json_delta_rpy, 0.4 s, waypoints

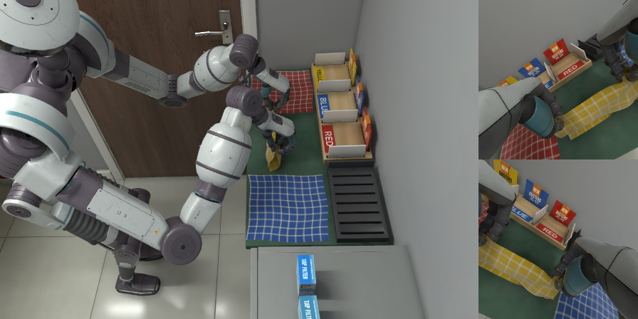R 702 55 89, -11 0 -99, 99 -1 -11, 0, tips 17 51 151, 30 65 155, 6 71 152. L 696 244 92, -10 1 -99, -99 0 10, 0, tips 22 -48 152, 31 -66 154, 6 -63 153. Base. Camera 689 -820 1125, -8 62 -78, 100 3 -8

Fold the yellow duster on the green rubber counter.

{"right": {"position": {"x": 4.4, "y": -0.2, "z": -6.4}, "rotation": {"roll": 0.0, "pitch": 1.3, "yaw": 0.0}, "thumb": {"thumb_x": 6.6, "thumb_y": 18.2, "thumb_z": -6.8}, "index": {"index_x": -1.2, "index_y": -17.4, "index_z": -7.8}, "middle": {"middle_x": 0.2, "middle_y": -1.1, "middle_z": -0.8}}, "left": {"position": {"x": 4.8, "y": -0.1, "z": -5.9}, "rotation": {"roll": -0.2, "pitch": 1.3, "yaw": 0.0}, "thumb": {"thumb_x": 1.8, "thumb_y": -18.9, "thumb_z": -7.2}, "index": {"index_x": -1.6, "index_y": 14.5, "index_z": -6.0}, "middle": {"middle_x": 0.3, "middle_y": 4.7, "middle_z": -2.7}}, "base": {"forward": 0.0, "left": -0.1, "turn_left": 0.0}}
